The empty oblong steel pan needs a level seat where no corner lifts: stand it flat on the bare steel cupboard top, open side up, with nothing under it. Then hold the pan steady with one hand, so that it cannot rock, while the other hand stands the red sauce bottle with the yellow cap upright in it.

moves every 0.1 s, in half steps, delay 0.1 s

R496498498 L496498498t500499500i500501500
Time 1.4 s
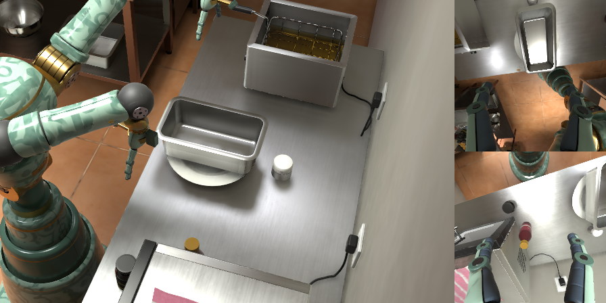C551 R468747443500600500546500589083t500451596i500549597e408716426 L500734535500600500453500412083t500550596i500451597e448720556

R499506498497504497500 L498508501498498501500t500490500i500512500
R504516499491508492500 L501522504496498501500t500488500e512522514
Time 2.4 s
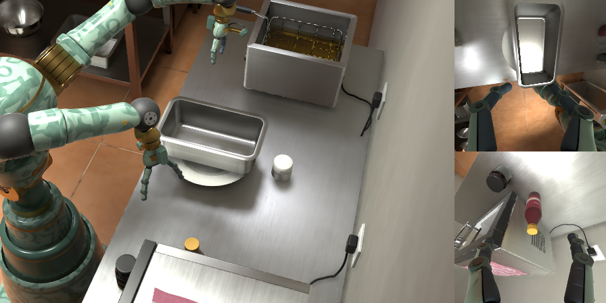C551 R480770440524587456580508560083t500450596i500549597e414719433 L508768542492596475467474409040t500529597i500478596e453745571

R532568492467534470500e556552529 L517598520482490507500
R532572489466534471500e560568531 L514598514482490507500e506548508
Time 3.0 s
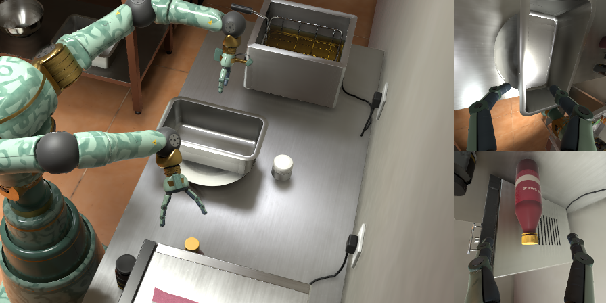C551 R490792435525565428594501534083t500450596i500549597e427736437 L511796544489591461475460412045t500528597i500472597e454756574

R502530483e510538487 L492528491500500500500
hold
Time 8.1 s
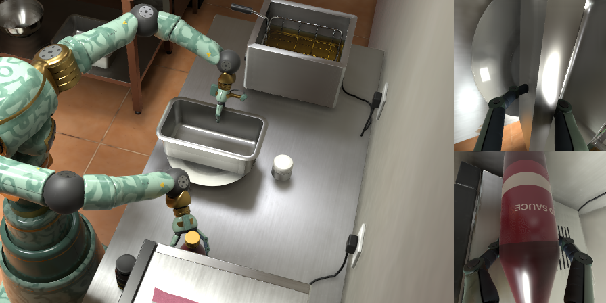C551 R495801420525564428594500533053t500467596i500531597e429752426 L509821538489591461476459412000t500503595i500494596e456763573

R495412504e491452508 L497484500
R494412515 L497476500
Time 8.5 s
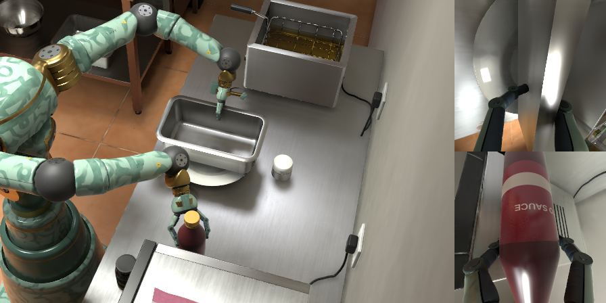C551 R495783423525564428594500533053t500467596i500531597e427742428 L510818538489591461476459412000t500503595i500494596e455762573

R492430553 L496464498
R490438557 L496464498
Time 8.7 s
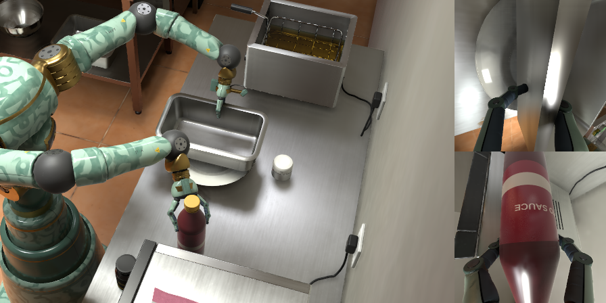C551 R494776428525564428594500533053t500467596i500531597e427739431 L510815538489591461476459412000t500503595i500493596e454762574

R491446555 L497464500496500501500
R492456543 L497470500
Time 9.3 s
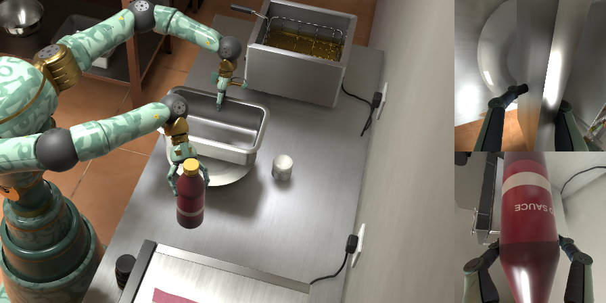C551 R493766439525564428594500533053t500467596i500531597e427735438 L510810538489591460476459412000t500503595i500493596e454761574

L496494498496500501500
hold
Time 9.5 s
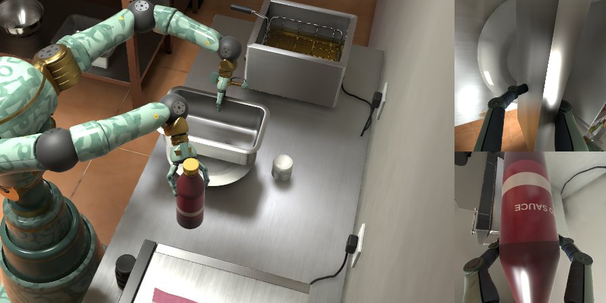C551 R493766439525564428594500533053t500467596i500531597e427735438 L510810538489591460476458412000t500503595i500493596e454761574

hold
hold
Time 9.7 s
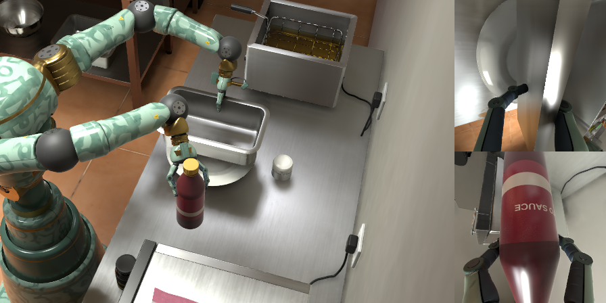C551 R494766439525564428594500533053t500467596i500531597e427735438 L510810538489591460476458412000t500503595i500493596e454761574

L496492501496500501500
hold
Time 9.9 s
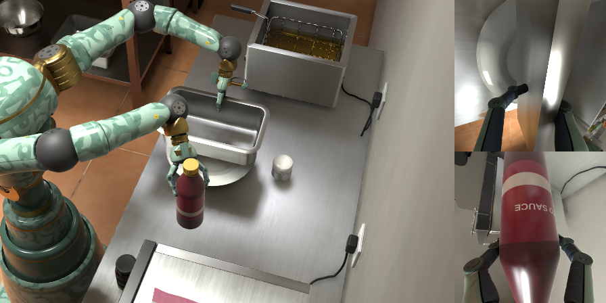C551 R494766439525564428594500533053t500467596i500531597e427735438 L510810538489591459476458413000t500503595i500493596e454761574

R493500498 L496494498
L496494498
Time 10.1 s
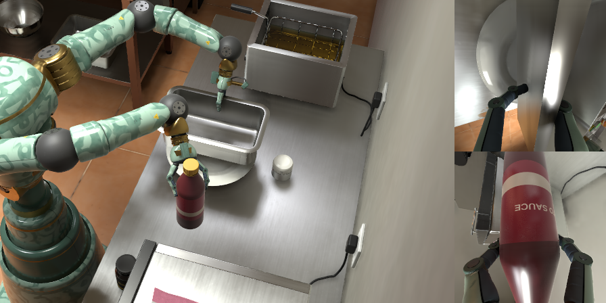C551 R493766439525564428594500533053t500467596i500531597e427735438 L510809538488590459476457413000t500503595i500493596e454761574

hold
hold
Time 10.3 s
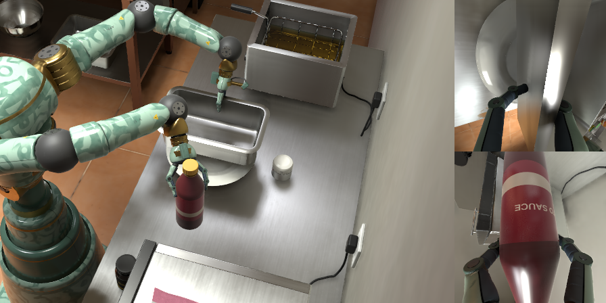C551 R493766439525564428594500533053t500467596i500531597e427735438 L510809538488590459476457413000t500503595i500493596e454761574

L494496484496500501500
L496498464493500501500
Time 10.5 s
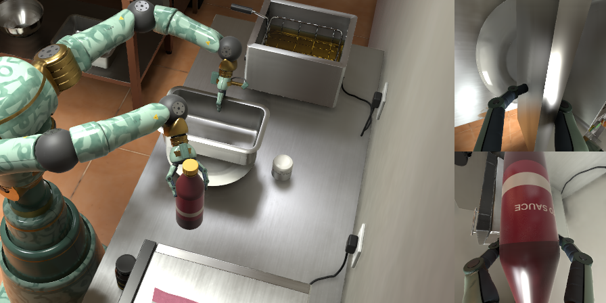C551 R493766439525564428594500533053t500467596i500531597e427735438 L509810537488590459476457413000t500503595i500493596e454761574

R496498498 L497498443491500502500
L497500427491500502500
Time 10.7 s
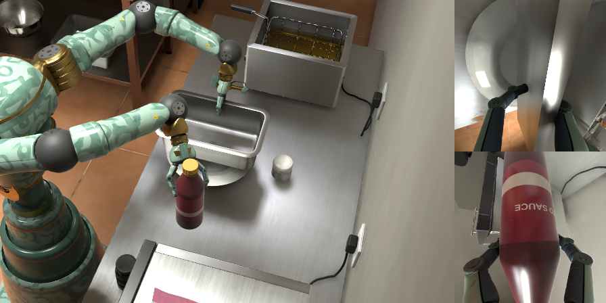C551 R493766439525564428594500533053t500467596i500531597e427735438 L510810531488589457476455414000t500503595i500493596e456761572

L495502416491500502500
L494502411
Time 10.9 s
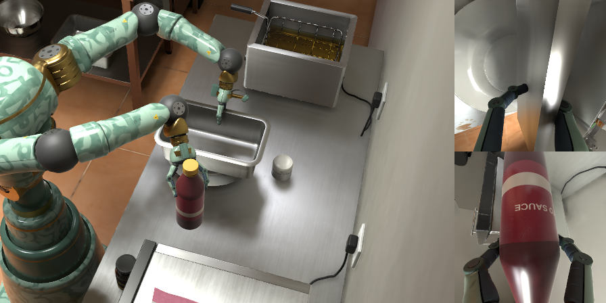C551 R493766438525564428594500533053t500467596i500531597e427735438 L510811522487588455477453415000t500503595i500493596e459760569

L494500411
L496500410496500501500
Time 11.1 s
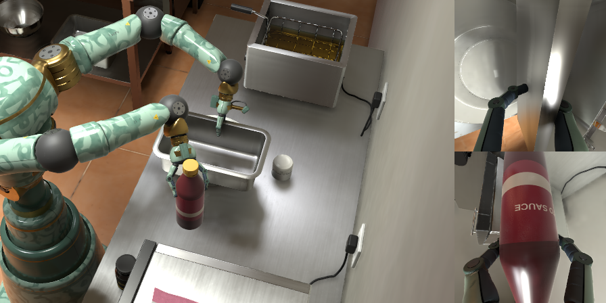C551 R493766439525564428594500533053t500467596i500531597e427735438 L509812515487588454477453415000t500503595i500493596e460760567

L496500410
L496502410
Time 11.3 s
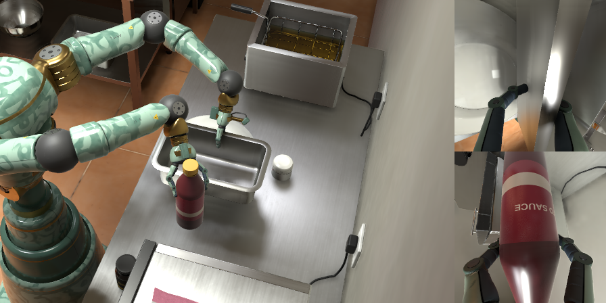C551 R493766439525564428594500533053t500467596i500531597e427735438 L509813503487588454477452415000t500503595i500493596e465760560

L496502410e533494436
L496502410
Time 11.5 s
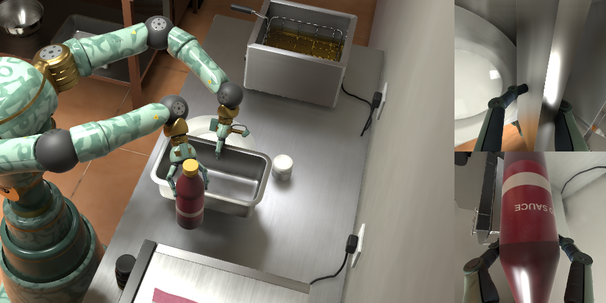C551 R493766439525564428594500533053t500467596i500531597e427735438 L509814494487588454477452415000t500503595i500493596e468759554

L494506411
L495514416
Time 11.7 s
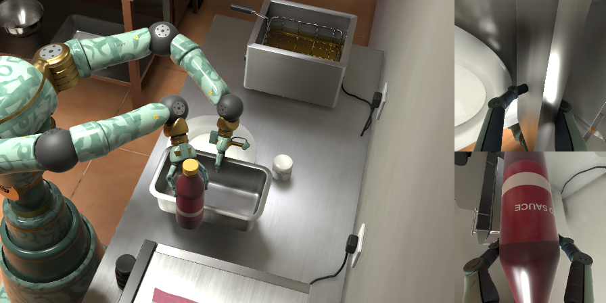C551 R493766438525564428594500533053t500467596i500531597e427735438 L509814486487588454477452415000t500503595i500493596e470758550

L495524431
L496532449
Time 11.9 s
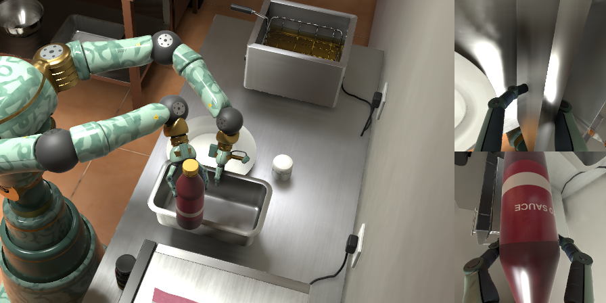C551 R493766438525564428594500533053t500467596i500531597e427735438 L509818476487588454477452415000t500503595i500493596e473760540

L496532470
L496526485
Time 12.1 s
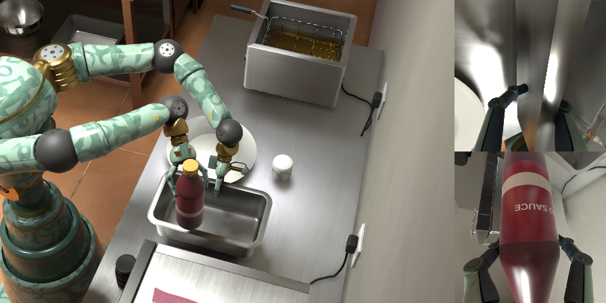C551 R493766438525564428594500533053t500467596i500531597e427735438 L509822472487588454477452415000t500503595i500493596e473763536

L496520498497502500500
L496516501
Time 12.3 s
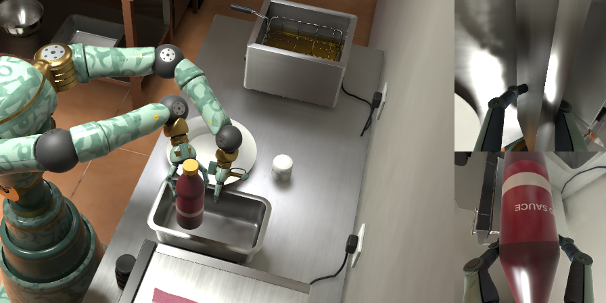C551 R493766439525564428594500533053t500467596i500531597e427735438 L509825472487588454476452415000t500503595i500493596e474765535

L496506501
hold
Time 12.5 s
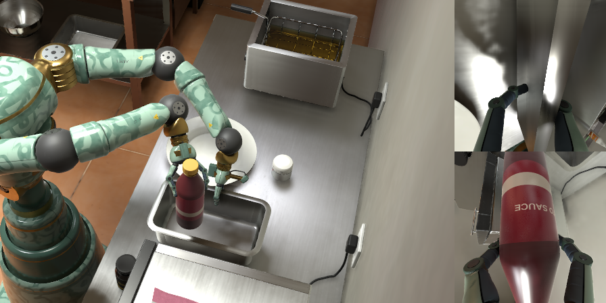C551 R493766439525564428594500533053t500467596i500531597e427735438 L509827472487588454476452416000t500503595i500494596e474766535

hold
L497500500500500500500t500484489i500525483
Lt500499500i500501500
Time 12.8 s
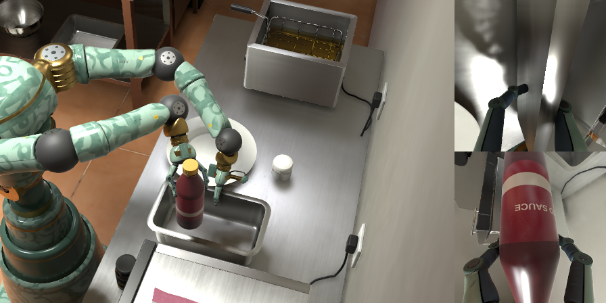C551 R493766439525564428594500533053t500467596i500531597e427735438 L509827472487588454476452416000t500503595i500494596e474766534

Lt500502500i500498500
L496498501t500504500i500495500
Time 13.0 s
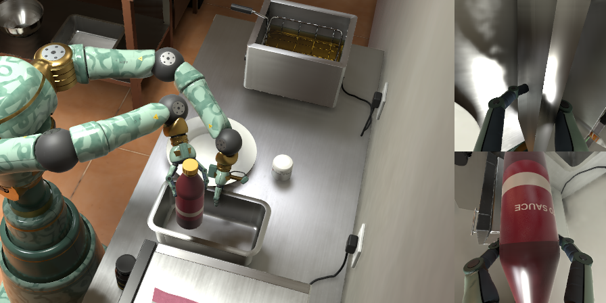C551 R493766439525564428594500533053t500467596i500531597e427735438 L509827472487588454476452415000t500504596i500494596e474766534

L496498501t500509500i500491500
Lt500510500
